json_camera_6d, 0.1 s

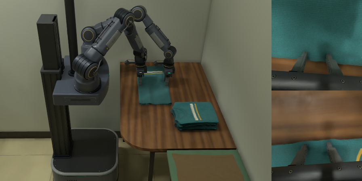R 29 -60 2106, 0 82 57, -4 -57 82, 48. L 204 -58 2114, -6 82 57, -4 -57 82, 47. Base. Camera 1163, 3 -82 -57
{"right": {"position": [0.029, -0.060, 2.106], "rotation": [-0.999, 0.025, -0.029, -0.038, -0.572, 0.819], "gripper": 0.048}, "left": {"position": [0.204, -0.058, 2.114], "rotation": [-0.997, -0.032, -0.066, -0.036, -0.570, 0.821], "gripper": 0.047}, "base": [0.000, 0.000, 0.000]}

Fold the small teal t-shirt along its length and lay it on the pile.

{"right": {"position": [0.028, -0.057, 2.107], "rotation": [-0.999, 0.026, -0.028, -0.038, -0.573, 0.819], "gripper": 0.048}, "left": {"position": [0.203, -0.055, 2.116], "rotation": [-0.997, -0.034, -0.066, -0.035, -0.570, 0.821], "gripper": 0.047}, "base": [0.000, 0.000, 0.000]}
